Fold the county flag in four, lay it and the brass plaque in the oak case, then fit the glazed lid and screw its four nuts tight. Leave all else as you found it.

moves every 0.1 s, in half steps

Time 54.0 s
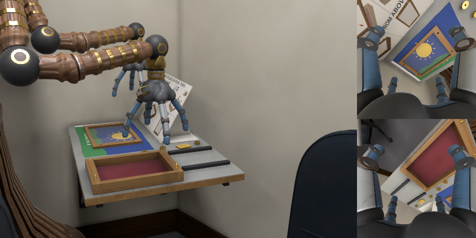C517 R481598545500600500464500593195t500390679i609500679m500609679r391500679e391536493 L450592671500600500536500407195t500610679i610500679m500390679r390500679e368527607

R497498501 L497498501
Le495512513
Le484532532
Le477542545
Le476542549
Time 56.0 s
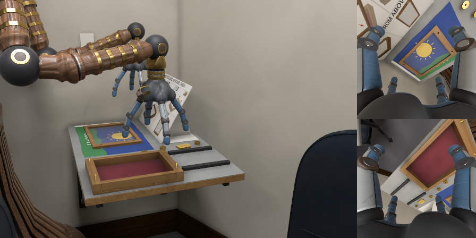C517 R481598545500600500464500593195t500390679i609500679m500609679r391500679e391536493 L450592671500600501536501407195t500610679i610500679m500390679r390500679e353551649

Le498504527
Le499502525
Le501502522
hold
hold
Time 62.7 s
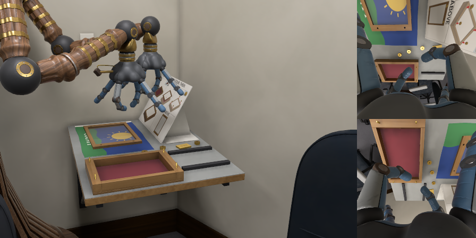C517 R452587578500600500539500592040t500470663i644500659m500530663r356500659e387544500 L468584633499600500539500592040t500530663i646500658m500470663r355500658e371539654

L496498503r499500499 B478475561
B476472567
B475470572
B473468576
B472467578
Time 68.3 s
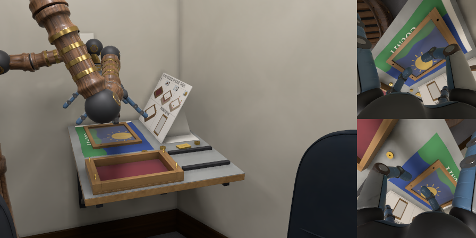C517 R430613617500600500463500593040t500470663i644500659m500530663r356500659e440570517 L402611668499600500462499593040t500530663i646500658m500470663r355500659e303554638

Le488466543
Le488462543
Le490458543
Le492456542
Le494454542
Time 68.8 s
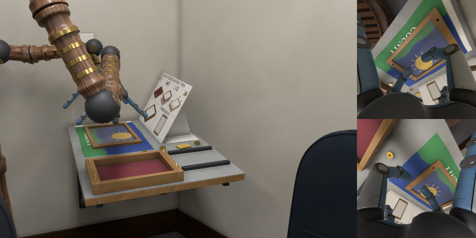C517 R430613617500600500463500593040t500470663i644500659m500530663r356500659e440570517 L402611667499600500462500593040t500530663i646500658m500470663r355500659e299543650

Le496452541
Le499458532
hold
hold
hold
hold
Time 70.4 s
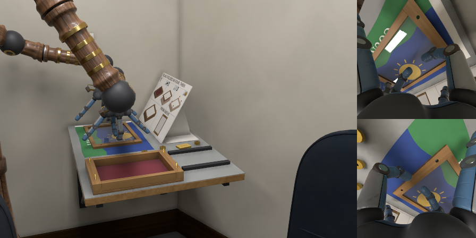C517 R431637634500600499463501593040t500470663i644500659m500530663r356500659e450566531 L410631684500600499463501593040t500530663i646500658m500470663r355500659e314534651

R498524499
R498508499
hold
hold
hold
R498500499
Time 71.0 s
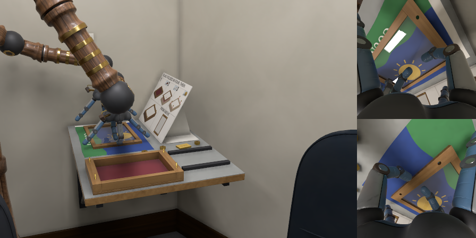C517 R431642634500600500463500593040t500470663i644500659m500530663r356500659e449566531 L410631684500600500463500593040t500530663i646500658m500470663r355500659e314534651

R498506501
R498508501
R498508499
R497506497
R499506498
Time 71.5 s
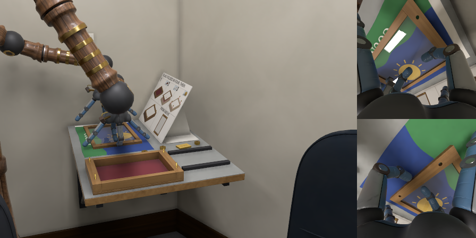C517 R431645634500600500463500593040t500470663i644500659m500530663r356500659e449566531 L410631684500600500463500593040t500530663i646500658m500470663r355500659e314534651

R499508498
R499508498
R499498496
Rm500503503
Rm500503502
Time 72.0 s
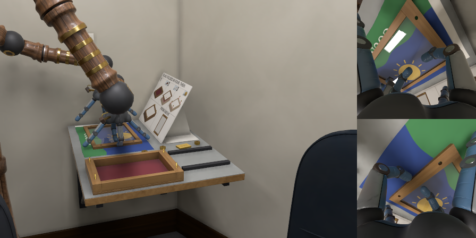C517 R431645634500600500463500593039t500470663i644500659m500529663r356500659e449566531 L410631684500600500463500593040t500530663i646500658m500470663r355500659e314534651

Rm500501500
R498498499
hold
R498496499t500505500i502500498m500495500r498500498
R498492499m500495500
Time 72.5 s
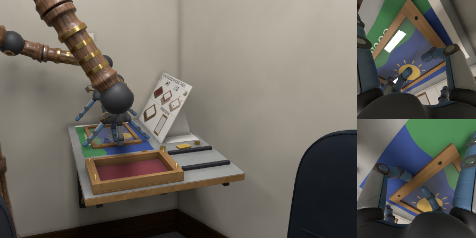C517 R431644634500600500463500593036t500473663i644500660m500528663r356500660e449566531 L410631684500600500463500593040t500530663i646500658m500470663r355500659e314534651

R498492499t500505500m500495500
Rt500505500m500495500
Rt500505500m500495500
Rt500499500m500495500
Rt500498500m500495500
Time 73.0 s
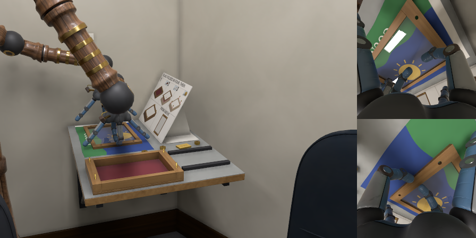C517 R431644634500600500463500593024t500477663i643500660m500521663r357500660e449566531 L410631684500600500463500593040t500530663i646500658m500470663r355500659e314534651

Rm500495500
Rt500502499m500498499
Rt500507496i500500499m500493494r500500499
Rt500511493i497500502m500486488r503500502
Rt500514490i494500505m500479483r506500505
Ri494500505r506500505
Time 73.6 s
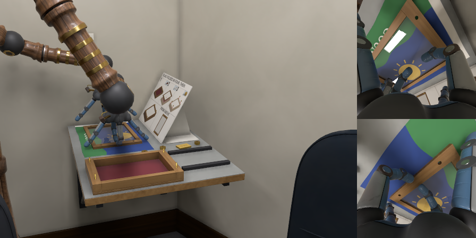C517 R431644634500600500463500593023t500477663i637500666m500520663r363500666e449566531 L410631684500600500463500593040t500530663i646500658m500470663r355500659e314534651

Ri495500504m500478483r505500504
Ri496500503r504500503
R499494496i496500503r504500503
R500486494
R504484484
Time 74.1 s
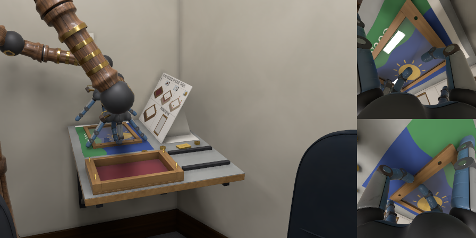C517 R431642633500600500463500593023t500478663i630500670m500520664r369500670e449566531 L410631685500600500463500593040t500530663i646500658m500470663r355500659e314534651

R508490472
R510494465
R512496463
R512496463
R512496463e516484470
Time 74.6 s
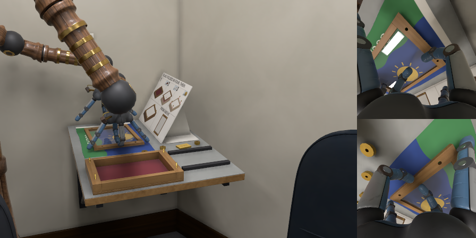C517 R434642624500600500463500593023t500478662i630500670m500520664r370500670e452564522 L410631684500600500463500593040t500530663i646500658m500470663r355500659e314534651

R512498463e532472476
R512498463e546462480
R511500467e546462486
R506506477e534472496
R502508487e520484502
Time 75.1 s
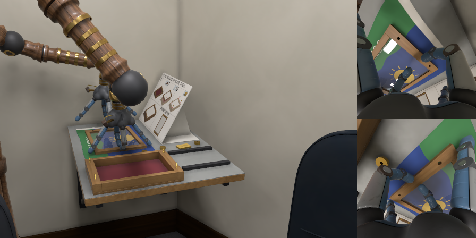C517 R437643616500600500463500593023t500478663i630500670m500520664r370500670e462555516 L410631684500600500463500593040t500530663i646500658m500470663r355500659e314534651

R500504494e507494504
Re502498506
hold
hold
L497520497
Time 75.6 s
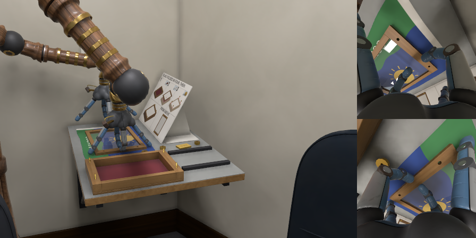C517 R437644616500600500463500593023t500478663i630500670m500520664r370500670e463554516 L410631685500600500463500593040t500530663i646500658m500470663r355500659e314534651

L498542494
L498548494
L498540494
L497532497
L495522497
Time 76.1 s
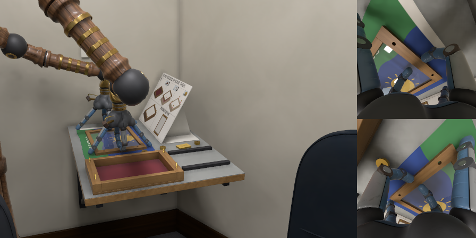C517 R437644616500600500463500593023t500478663i630500670m500520664r370500670e463554516 L410643684500600500463500593040t500530663i646500658m500470663r355500659e318537647

L498510499
hold
hold
hold
Lt500495500m500505500
hold
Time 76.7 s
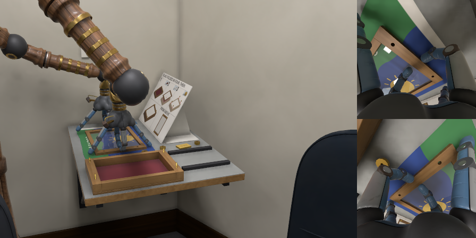C517 R437644616500600500463500593023t500478663i630500670m500520664r370500670e463554516 L410644684500600500463500593038t500529663i646500658m500471663r355500659e319537646

Lm500505500
Lt500496500m500505500
Lt500496500m500505500
Lt500496500m500505500
Lt500496501m500505500
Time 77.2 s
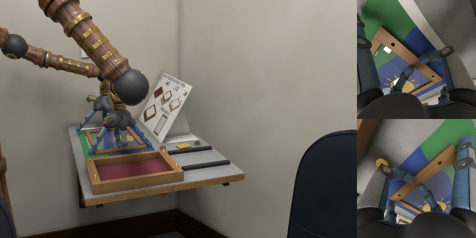C517 R437644616500600500463500593023t500478663i630500670m500520664r370500670e463554516 L410644684500600500463500593023t500521663i646500658m500478664r355500659e319537646

Lt500496500m500500499
L496498499t500495500
Rt500505500i499500501m500490494r501500501 Lt500495500
Lt500496496i499500501m500512493r501500500
Rt500495509i516500487m500506510r484500487 Lt500492492i495500504m500520487r504500503
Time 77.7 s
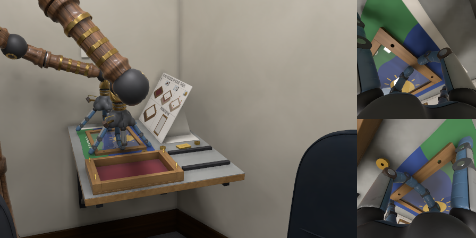C517 R437644616500600500463500593000t500490656i628500671m500505655r371500671e463554516 L410644684500600500463500593023t500517664i646500658m500475665r356500659e319537646

Rt500497507m500504508 Lt500487488i491500507m500527481r507500506
Rt500499505m500502507 Li492500507m500525482r507500505
Rt500504501m500498502 Li492500506r506500504
Rt500497500m500507500 Li492500506r505500504
Rt500490500i505500496m500515500r495500496 Li492500506r508500505
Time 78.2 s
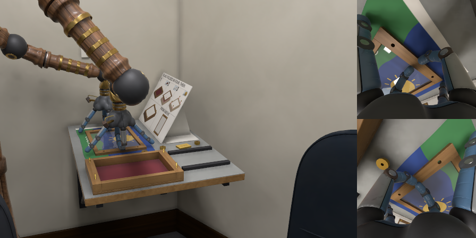C517 R437643616500600500463500593000t500488663i642500661m500508663r357500661e463554516 L410644684500600500463500593022t500519664i634500667m500477664r368500669e319537646

Rt500484500m500520500 Li492500505r508500505
Rt500486500i503500497m500517501r497500497 Lr505500503
Rr499500499 Li498500501r504500502
Li496500502m501524483r504500502
hold
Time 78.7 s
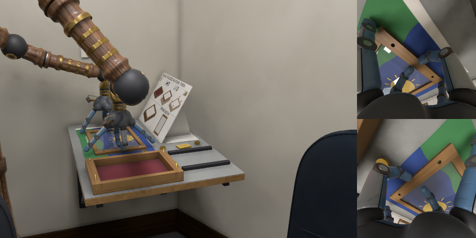C517 R437644616500600500463500593040t500471663i646500657m500530663r354500657e463554516 L410644684500600500463500593022t500519664i625500673m500477664r376500673e319537646

Lt500485488i495500502r504500502
Li496500502m500525481r504500502
R498498494 Li496500502
R500498492 Li494500503r505500502
R500500494
hold
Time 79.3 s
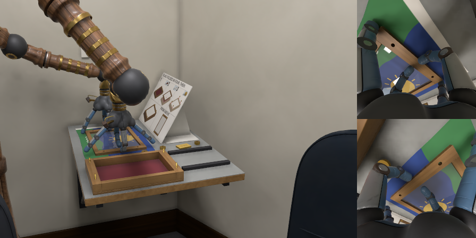C517 R438644615500600500463500593040t500470663i646500657m500530663r354500657e463554515 L410644684500600500463500593022t500519664i622500675m500477664r376500673e319537646

R498500499 Lr507500504
hold
hold
Rt500501500m500499500 Lr506500503
Rt500505500m500495500
hold
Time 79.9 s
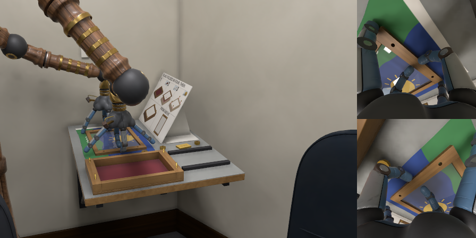C517 R438644615500600500463500593035t500473663i646500657m500528663r354500657e463554515 L410644684500600500463500593022t500519664i621500675m500477664r376500673e319537646

Rt500505500m500495500
Rt500504500m500494499
Rt500504500m500495500
Rt500504500m500495500
Rt500505500m500500499
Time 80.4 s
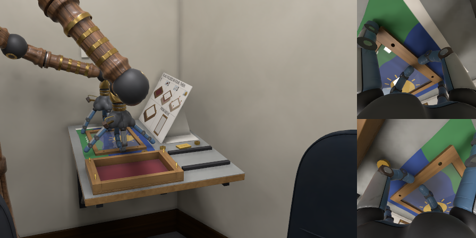C517 R438644615500600500463500593023t500480663i646500657m500522664r354500657e463554516 L410644684500600500463500593022t500519664i621500675m500477664r376500673e319537646

Rt500505500m500500499
Rt500503497i498500502m500493495r502500502
Rt500507493i493500506m500483490r506500505
Rt500512489m500476483r507500506
Ri492500506r508500506
Rt500514489i492500506r508500506
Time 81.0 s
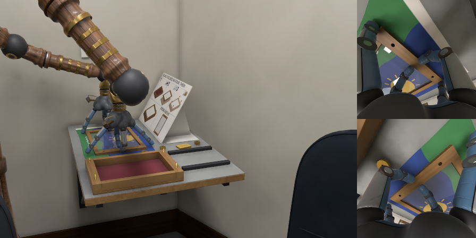C517 R438644615500600500463500593023t500480663i639500663m500522663r360500663e463554516 L410644684500600500463500593022t500519664i621500675m500477664r376500673e319537646

Ri492500506r508500506
Ri492500505r508500505
Ri492500505r508500505
Ri492500505r508500505
R497488497i492500505r508500505 L497488497
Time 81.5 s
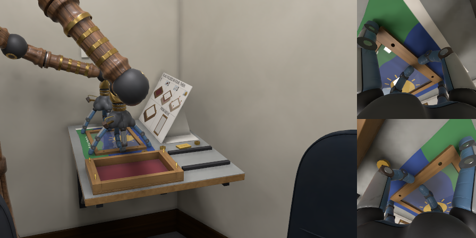C517 R438644615500600500463500593023t500480663i627500671m500522663r372500671e463554516 L410644684500600500463500593022t500519664i621500675m500477664r376500673e319537646

R497474497i491500505r509500505 L495474497
R488458493 L486458494
R474448489 L472448490
R472444475500498500500t500514488i495500502r506500503e525474494 L465444473500498500500
R479444458500494500500e544452487 L463444455500494500500
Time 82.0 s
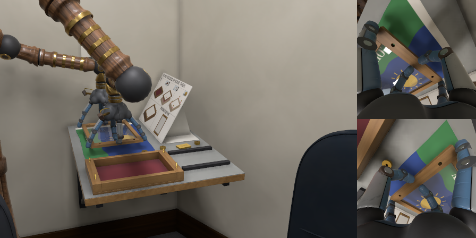C517 R434635613500600500463500593023t500480663i622500674m500522664r377500674e466550514 L406635682500600500463500593022t500519664i621500675m500477664r377500673e307539651

R498450440500486500500e546440465 L465450427498486501500
R519458425498480501500i494500503 L470456402498480501500
R534464419499476502500 L477464390498476501500e465532481
R538470419499476502500 L483472388499476502500e480530477
R546478432498474501500 L488478393499474502500e491534471
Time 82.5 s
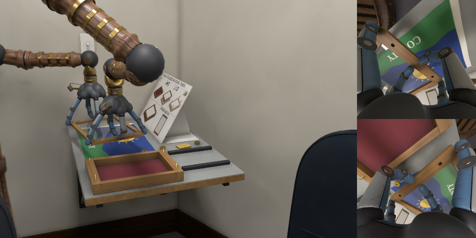C517 R439622593500600501446500584023t500480663i622500674m500522664r377500674e476532497 L399622656501600501446500584022t500519664i621500675m500477665r377500674e294547647

R556486451498468501500 L491486400498468501500e496538466
R564492464498464501500e546406488 L494494406498464501500e502536460
R568496469498464501500e563380514 L500498404498464501500e512534457
R568498471498464501500e563372529 L505498400498464501500
R567498471500464500500e544394522 L509498399500464500500
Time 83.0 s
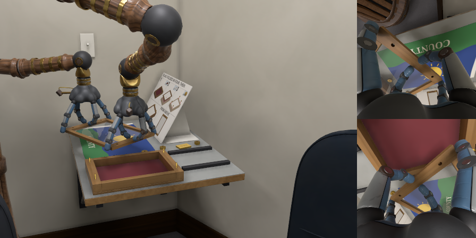C517 R456621583500600500422500562023t500480663i622500674m500522664r377500674e488505495 L398621629501600500422501562022t500519664i621500675m500477665r377500674e294558636

R563496474500464500500 L510498397501464502500
R559496474500464500500m500478484 L512498394500464500500
R558494476500464500500 L515498393500464500500
R554496479500466500500 L520498394500464500500
R550498480499466498500 L522498393500466500500
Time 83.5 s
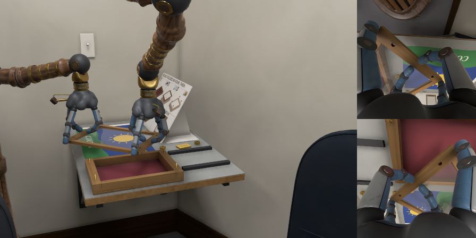C517 R473621576499600500406499533023t500480663i622500674m500522664r377500674e493487496 L403620600500600500405500532022t500519664i621500675m500477665r377500674e301566621

R547496482499464498500 L524498392500466500500
R545496482500464500500 L528498391499464498500e551504453
R542496481500464500500e503474503 L531498390499464498500e554498456
R538496482499464498500e499482498 L533498390499464498500e559496453
R534496481499464498500 L537498388499464498500e565492451
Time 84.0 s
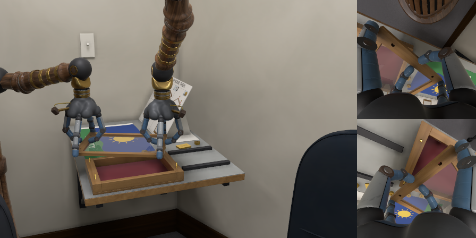C517 R485621572499600500400499499023t500480663i621500674m500522664r377500674e495478497 L411621571499600500400499499022t500519664i621500675m500477665r377500674e315568607

R532496482499464498500 L540498390499464498500e569486452
R528498483500466500500 L543498393499464498500
R523502485500468500500 L542500404499468498500
R517506487499472498500 L536506418499472498500
R509516489499482498500 L524516447499482498500
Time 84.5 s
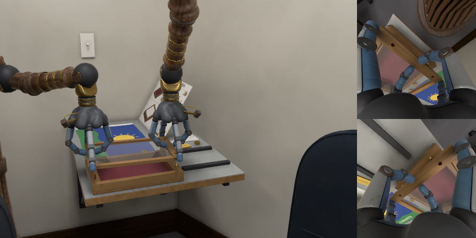C517 R493622567499600500405499468023t500480663i621500674m500522664r377500674e496472500 L422622544499600501405499468022t500519664i621500675m500477665r377500674e332563594

R504526493 L509528476
R499528498t500515487m500478484 L500530494
R498524499 L496524501
R498512499 L496514501
R498502499
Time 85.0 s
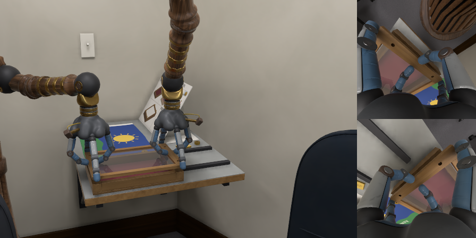C517 R493629567499600500406499465023t500480663i621500674m500522664r377500674e496477501 L424628540499600500406499465022t500519664i621500675m500477665r377500674e333564591

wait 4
R498496501
hold
hold
Rt500514488m500480486r505500502 L498500499t500486489i496500502m500523483r505500502
Rt500506495i498500501m500491495r502500501 Lt500494495i498500501m500511493r502500501
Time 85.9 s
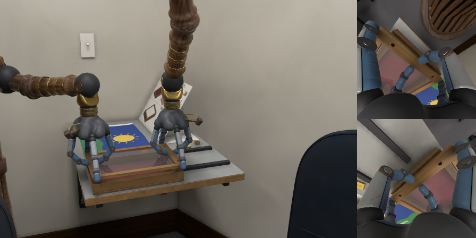C517 R494629567500600500406499465023t500480663i621500674m500522664r377500674e496477502 L424629540500600500406500465022t500519664i621500675m500477665r377500674e333564591

Rt500499500i500500501m500500501r499500500 Lt500501500i499500500m500500501r500500501
Ri499500500m500501500r500500501 Li499500500m500499500r500500501
Rt500498500i499500500m500502500r501500500 Lt500502500i499500500m500498500r501500500
Rt500497500i500500499m500503499 Lt500503500m500497500r498500499
Rt500495500i499500500m500505500r500500499 Lt500505500m500495500r499500499
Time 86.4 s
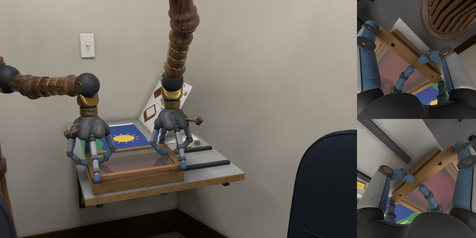C517 R494629567500600500406500465026t500478663i622500674m500524664r377500673e496477501 L424629540500600500406500465026t500521664i621500674m500476665r375500673e333564591

Rt500492500i511500494m500507499r491500494 Lt500510499i507500496m500492499r490500493
Ri514500492r484500490 Lt500508499i516500491m500495498r488500492
Ri517500489m500503499r485500490 Li519500488r485500490
Ri514500489r488500492 Li516500489m500500499r488500491
R498492499i510500492r492500493 L498490499i510500492r493500494
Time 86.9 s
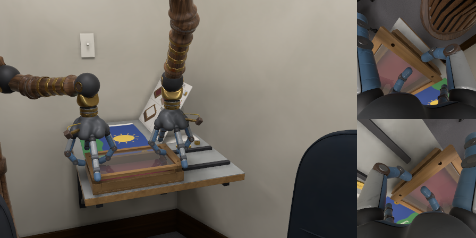C517 R494629567500600500406500465040t500470663i639500663m500530663r360500663e496477501 L424629540500600500406500465041t500530663i639500663m500470663r360500663e333564591

R498482499i507500495r494500495 L498482499
R496470501 L496470501i503500497r496500496
R493460504i501500499r495500496 L493462504
R481458520 L481460520i501500499
R463460543i502500498 L465462542i504500497r495500496e473508527
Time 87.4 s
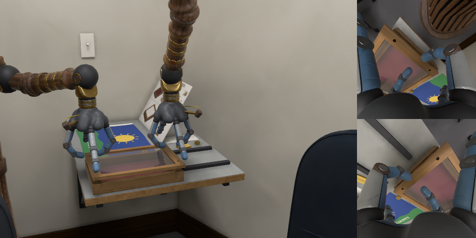C517 R493622568500600500406500465040t500470663i644500660m500530663r356500659e496471501 L423622541500600500406500465041t500530663i643500660m500470663r358500661e332564593

R455464558i504500496r499500499 L455466558e459514531
R452470563 L451470565i502500498r496500496e456518526
R456476553 L456478555r499500499e462514520
R466482540 L466482540
R479488521 L481488520
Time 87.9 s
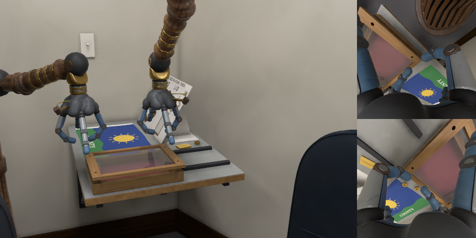C517 R481614584500600500406500465040t500470663i643500660m500530663r354500657e498470511 L412613557501600499406501465041t500530663i646500657m500470663r353500657e319569599

L492496507
R498498499
L498500499
hold
hold
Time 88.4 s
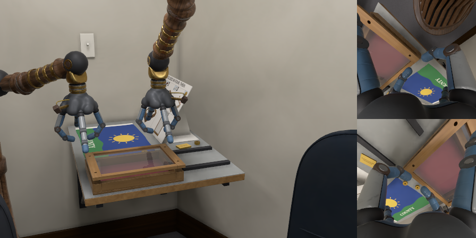C517 R480613584500600500406500465040t500470663i643500660m500530663r354500657e499470512 L411613558500600500406500465041t500530663i646500658m500470663r354500657e319569599

hold
L496500499
hold
hold
hold
Lt500505504i497500502m500495504r503500502
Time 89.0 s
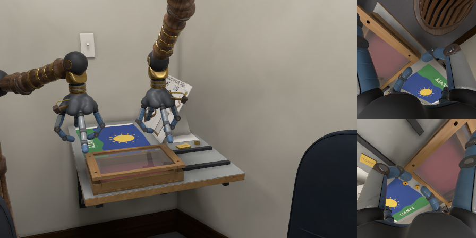C517 R480613585500600500406500465040t500470663i643500660m500530663r354500657e499470512 L411613559500600500406500465041t500530663i646500658m500470663r354500657e318569599

Lt500521513i488500510m500478514r513500510
Lt500552519i475500516m500450519r525500516
Lt500564513i469500518m500432513r531500518
Lt500552503i474500513m500447503r525500513
Lt500532496i486500506m500466496
